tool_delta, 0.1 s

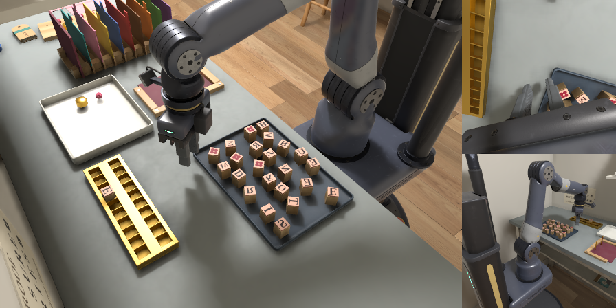R -77 539 497, -1 100 0, 37 1 93, 26. Base. Camera 1390, 0 74 68, 100 0 0

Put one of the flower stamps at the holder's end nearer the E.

R476528500500500485500
